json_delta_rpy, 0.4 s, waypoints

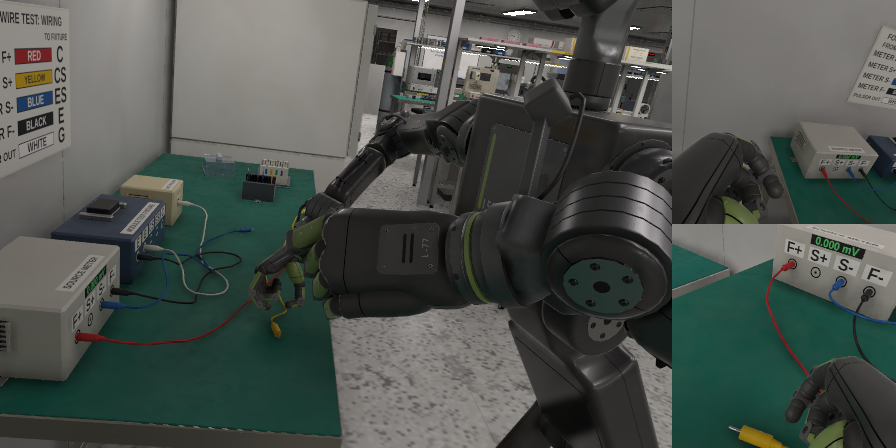R 337 -279 30, 0 47 -88, 100 1 1, 14, tips 18 26 106, 17 67 108, 6 44 74, -10 40 66, -22 39 59. L 419 203 335, -11 -81 -58, -98 19 -8, 14, tips 17 -27 107, 18 -67 108, 6 -44 74, -10 -40 66, -21 -39 60. Base. Camera 590 607 512, -34 -89 -31, -94 32 13

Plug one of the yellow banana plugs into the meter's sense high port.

{"right": {"position": {"x": 5.4, "y": 13.4, "z": -21.3}, "rotation": {"roll": -0.1, "pitch": 0.0, "yaw": -0.1}, "grip": 0.09, "thumb": {"thumb_x": -0.2, "thumb_y": 2.1, "thumb_z": 0.0}, "index": {"index_x": 0.0, "index_y": -2.1, "index_z": 0.0}, "middle": {"middle_x": 0.0, "middle_y": 0.0, "middle_z": -1.0}, "ring": {"ring_x": 0.0, "ring_y": 1.0, "ring_z": 0.0}, "little": {"little_x": 0.3, "little_y": -0.1, "little_z": -0.6}}, "left": {"position": {"x": 0.1, "y": -0.1, "z": 0.0}, "rotation": {"roll": -0.1, "pitch": 0.0, "yaw": 0.0}, "thumb": {"thumb_x": 0.0, "thumb_y": 0.1, "thumb_z": 0.0}, "index": {"index_x": 0.0, "index_y": -0.1, "index_z": 0.1}, "middle": {"middle_x": 0.0, "middle_y": 0.0, "middle_z": 0.1}, "ring": {"ring_x": 0.0, "ring_y": -0.1, "ring_z": 0.1}, "little": {"little_x": 0.3, "little_y": 0.0, "little_z": 0.1}}}
